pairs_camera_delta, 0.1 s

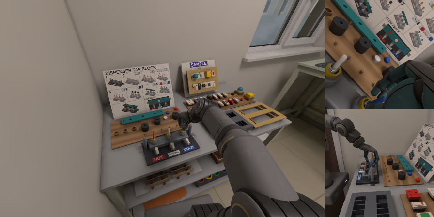R 98 92 608, 0 79 61, -37 -57 73, 13, tips 13 26 105, 17 51 105, 3 53 105. Camera 539, 0 -79 -62

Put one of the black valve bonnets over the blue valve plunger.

position x=+0 y=-42 z=-27 rotation rx=+0.0 ry=-0.4 rz=-0.3 grip=+17 thumb thumb_x=+0 thumb_y=-10 thumb_z=+0 index index_x=+0 index_y=+11 index_z=+0 middle middle_x=+0 middle_y=+10 middle_z=+0
